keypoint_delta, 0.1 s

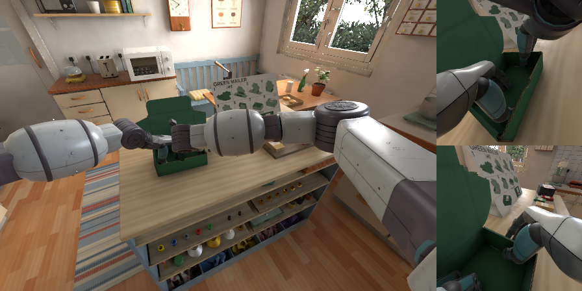R -64 507 633, -18 89 42, 84 -9 53, 26, tips 20 33 153, 30 80 155, 5 79 154. L -201 526 567, 15 99 -2, -37 4 -93, 59, tips 22 -18 153, 30 -98 155, 6 -98 154. Base. Head -19 38. Camera 550, 0 61 79, 100 0 0

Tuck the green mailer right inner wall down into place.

R497504496518493525494487515t502506499i500502500m500501500 L497517499500501499504498507t495503501i499500500m500499500 E500500
